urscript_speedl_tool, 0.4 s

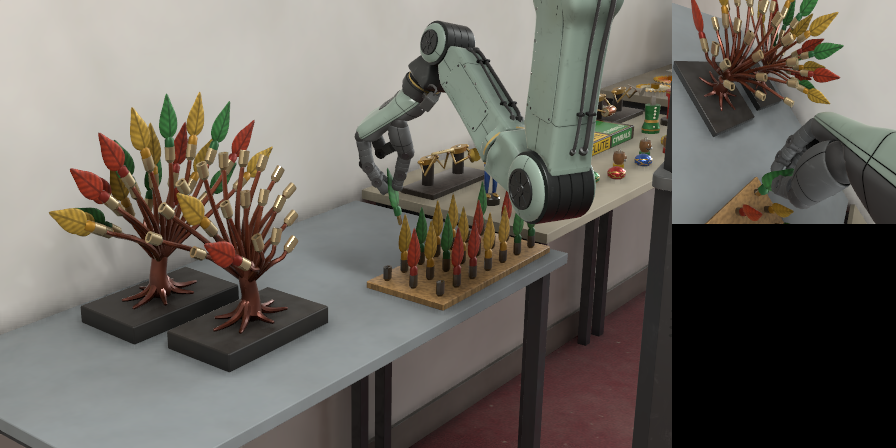R 89 557 1826, 15 98 12, -93 10 35, 0, tips 20 46 148, 31 65 150, 8 64 150, -13 51 68. Camera 780, 0 33 94, 100 1 0

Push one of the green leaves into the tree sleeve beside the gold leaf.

speedl(in_tool([0.007, 0.153, -0.136, 0.01, -0.54, -0.47]), a=5)
rq_move(254)
set_thumb([0.000, 0.000, 0.000])
set_index([0.000, 0.000, 0.000])
set_middle([0.000, 0.000, 0.000])
set_ring([0.000, 0.000, 0.000])
